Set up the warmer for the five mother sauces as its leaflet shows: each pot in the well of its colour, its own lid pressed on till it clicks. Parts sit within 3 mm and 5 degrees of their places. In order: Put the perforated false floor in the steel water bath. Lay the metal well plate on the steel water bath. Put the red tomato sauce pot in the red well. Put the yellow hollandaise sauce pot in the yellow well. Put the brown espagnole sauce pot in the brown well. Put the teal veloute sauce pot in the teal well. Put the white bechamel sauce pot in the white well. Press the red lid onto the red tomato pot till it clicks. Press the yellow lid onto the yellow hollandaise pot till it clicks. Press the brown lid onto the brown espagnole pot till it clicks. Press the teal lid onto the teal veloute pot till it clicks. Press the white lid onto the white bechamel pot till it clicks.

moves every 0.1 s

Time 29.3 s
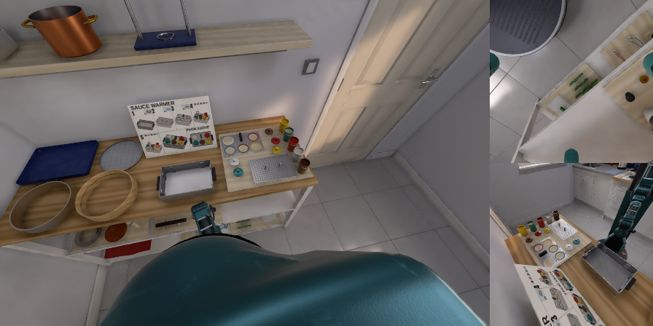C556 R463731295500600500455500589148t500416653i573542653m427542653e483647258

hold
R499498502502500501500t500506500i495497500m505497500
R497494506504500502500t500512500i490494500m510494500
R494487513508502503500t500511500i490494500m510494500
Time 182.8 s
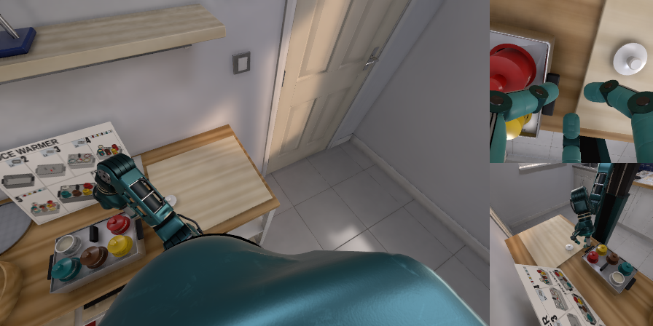C556 R402655310501600500599499513031t500476652i520512652m480512652e457634273

R537514537500502500500
R536514536500502500500
R531512530
R522509521
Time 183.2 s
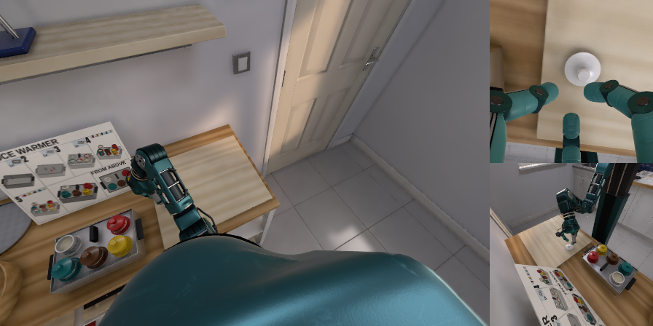C556 R416661323500600500599500511031t500476652i520512652m480512652e466636278

R512505512
R504502505
hold
hold
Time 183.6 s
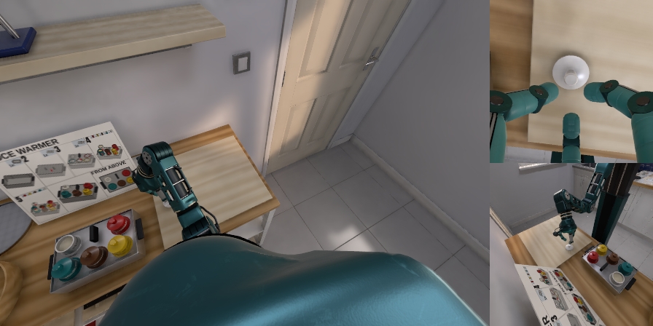C556 R418662325501600500599500511031t500476652i520512652m480512652e467635279

hold
R500507500
R500516500500501501500
R499527499
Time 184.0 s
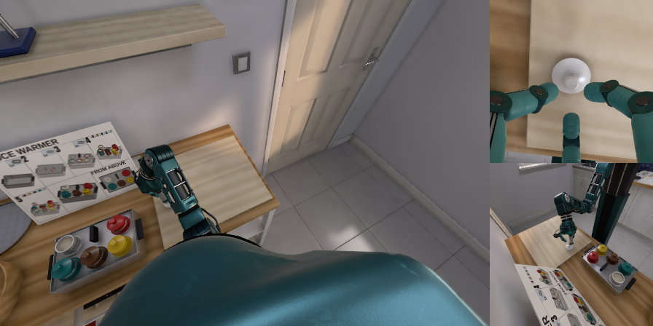C556 R418666325500600500599500510031t500476652i520512652m479512652e468636278

R499532500
R500528500
R500520500501500500500
R500511500
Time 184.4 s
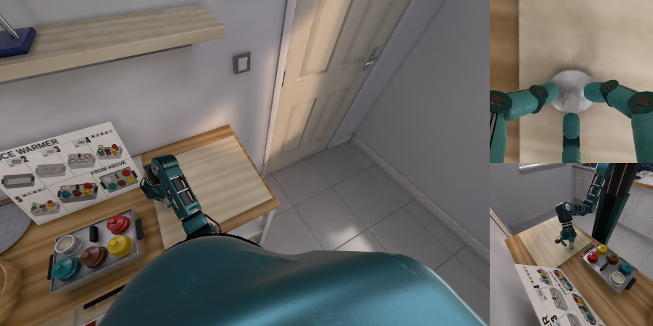C556 R418676325500600500599500510031t500476652i520512652m479512652e470638275

hold
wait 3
Rt500503500i498499500m502499500
Rt500505500i496498500m504498500
Rt500505500
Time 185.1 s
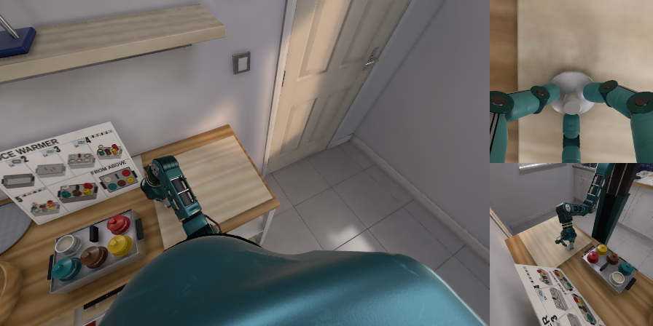C556 R418677325500600500599500510027t500479652i519511652m481511652e470639274

Rt500505500i496498500m504498500
Rt500505500i496498500m504498500
Rt500505500i496498500m504498500
Rt500505500i496498500m504498500
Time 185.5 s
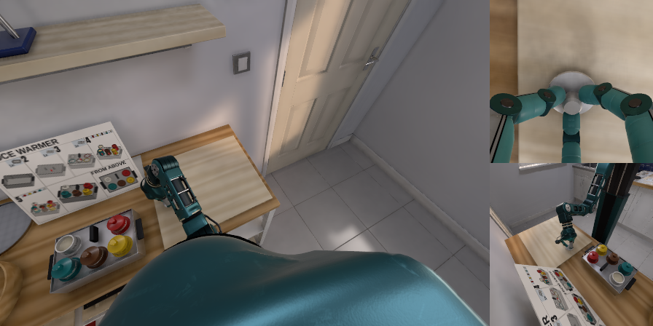C556 R418677325500600500599500510017t500484653i515509653m485509653e470639274

Rt500501499i499499499m501499499
Rt500510494i487492492m513492492
Rt500520488i475486482m525486482
R500499500t500526483i468482474m532482474
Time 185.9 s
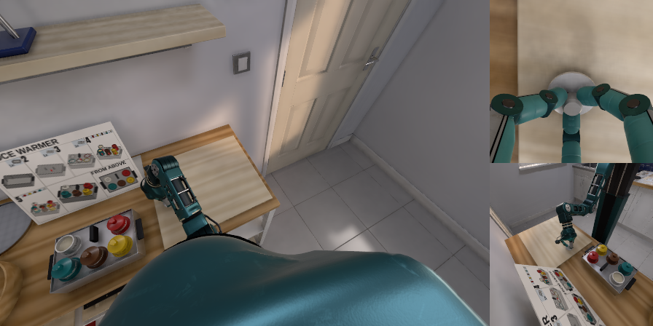C556 R418677325500600500599500510012t500487651i513507651m487508651e470639274

R500495500t500525484i469482476m531482476
R500488500
R500479500i470483477
R500472500
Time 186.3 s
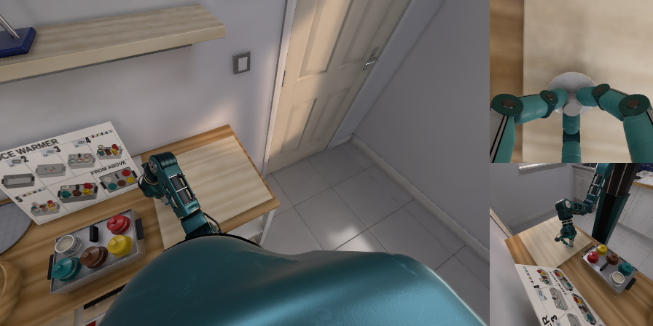C556 R418670325500600501599500510012t500487651i513507651m487507651e469638275

R500475500
R500482500
R500491500
hold
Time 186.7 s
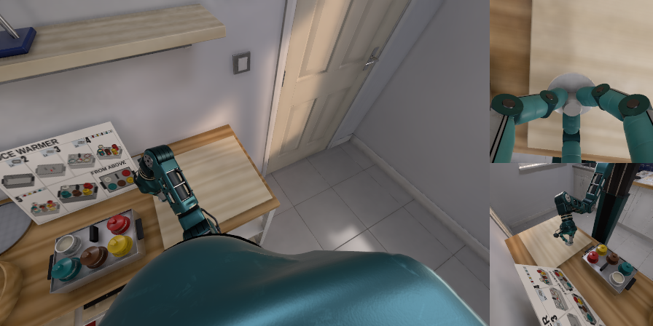C556 R418664325500600500599500510012t500487651i513507651m487507651e468636278

hold
R499493499
R496485498
R486480494
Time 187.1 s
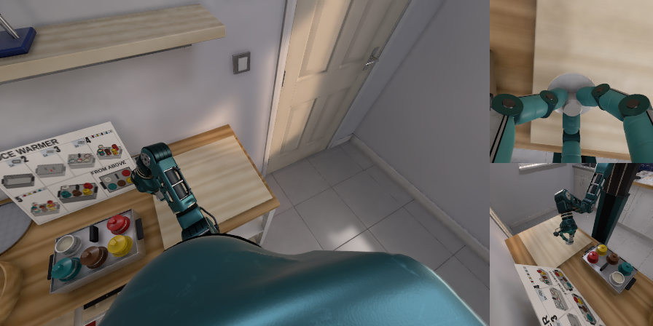C556 R417660325500600500599500510012t500487651i513507651m487507651e467636278

R475481490
R464484485
R456487481
R453489478
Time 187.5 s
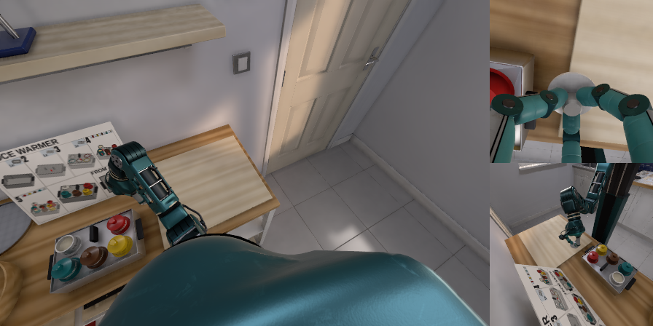C556 R401654318500600500599500510012t500487651i513507651m487507651e458632279

R452489477
R453489476
R454490476499500500500
R454491475
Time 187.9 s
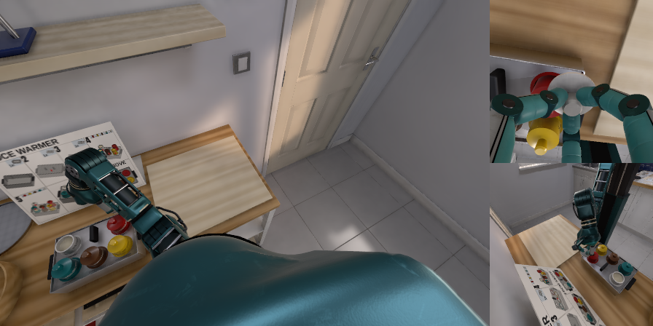C556 R381650308501600499599499510012t500487651i513507651m487507651e446626276

R455492473
R456493471
R457494469
R459497466
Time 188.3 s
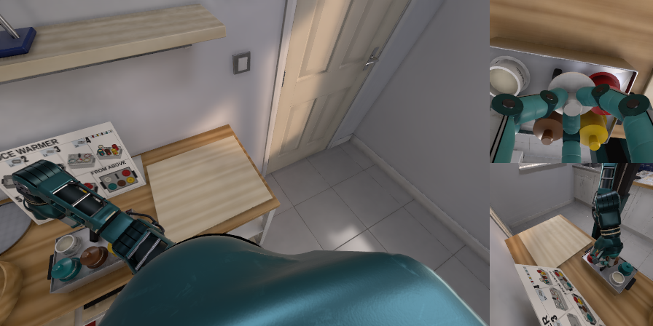C556 R363647296501600499599499510012t500487651i513507651m487507651e435618272

R461500464
R463505465
R466508468
R475511477
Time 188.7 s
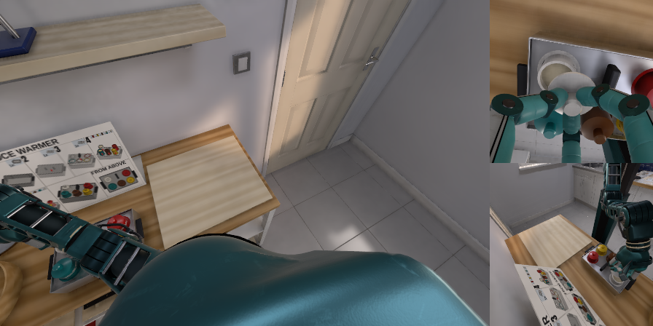C556 R348650282501600499599499510012t500487651i512507651m487507651e426611264

R485510487
R494507495
hold
hold
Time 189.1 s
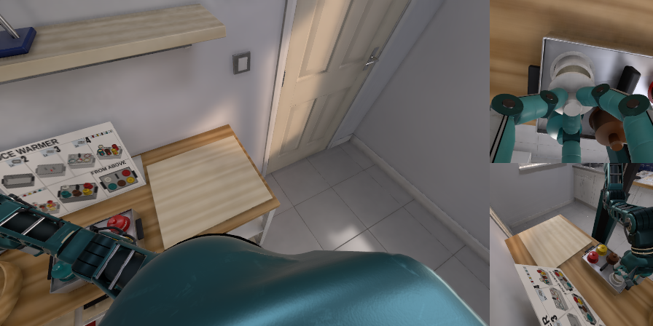C556 R345652279501600499599499510012t500487651i513507651m487507651e424610262

hold
hold
hold
R501505501
R501512501
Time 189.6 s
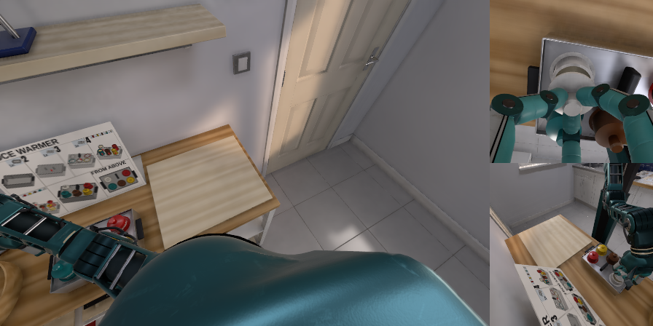C556 R346654280501600499599499510012t500487651i513507651m487507651e424610262

R501517501
R500517501
R500513500
R500507500
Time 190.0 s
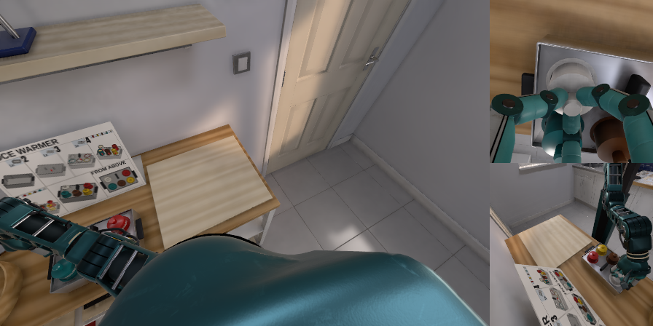C556 R346659280501600499599499510012t500487651i512507651m487507651e425611262

R500504500
R500505500
hold
R500504500
R500502500
R500499500
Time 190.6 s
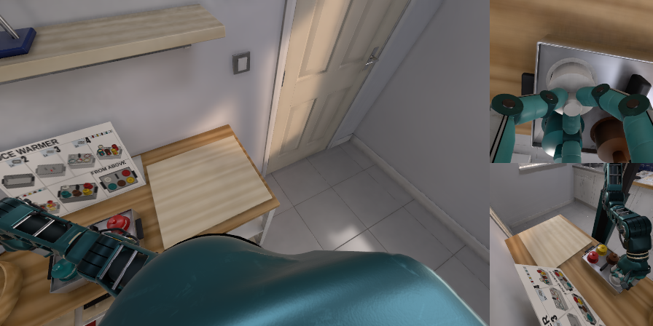C556 R345660280500600499599500510012t500487651i512507651m487507651e425611262

R500496500
R500494500
R500493500
hold
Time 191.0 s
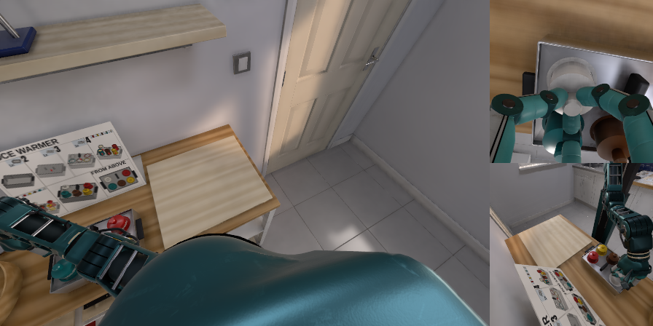C556 R346658280501600499599499510012t500487651i512507651m487507651e425611262

hold
hold
R500503500
R500506500t500519489i476487484m524486483
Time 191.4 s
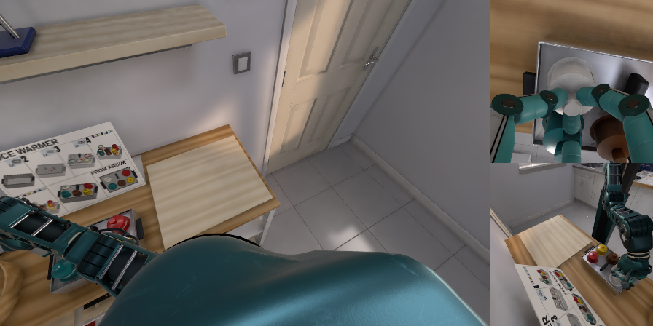C556 R346659280501600499599499510012t500487651i513507651m487507651e425611262

R501505500t500507497i491495496m509495496
Rt500499500i501500500m499500500
Rt500499500
Rt500499499i501501499m499501499
